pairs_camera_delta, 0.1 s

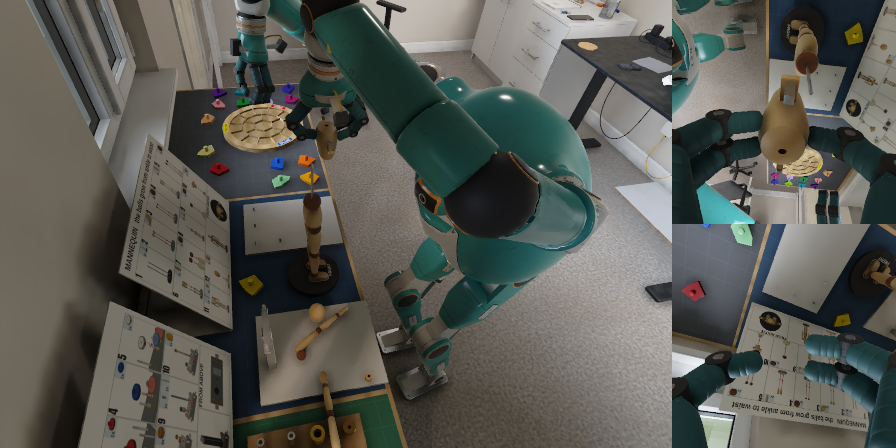R -196 -286 892, -14 78 62, 61 56 -56, 32, tips 0 -25 129, 12 24 131, -12 23 130. L -17 -157 689, -4 47 88, -97 18 -14, 32, tips 0 26 129, 12 -23 130, -12 -24 130. Base. Camera 822, 4 -68 -73

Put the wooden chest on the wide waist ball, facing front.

R: position x=+0 y=+0 z=+0 rotation rx=-0.2 ry=+0.0 rz=+0.0 grip=-1 thumb thumb_x=+0 thumb_y=+0 thumb_z=+0 index index_x=+0 index_y=+0 index_z=+0 middle middle_x=+0 middle_y=+0 middle_z=+0 | L: position x=-9 y=+4 z=+1 rotation rx=+0.6 ry=-0.2 rz=+0.2 grip=-15 thumb thumb_x=+0 thumb_y=-5 thumb_z=-2 index index_x=+0 index_y=+5 index_z=-2 middle middle_x=+0 middle_y=+4 middle_z=-1 | base forward=+0 left=+0 turn_left=+0.0
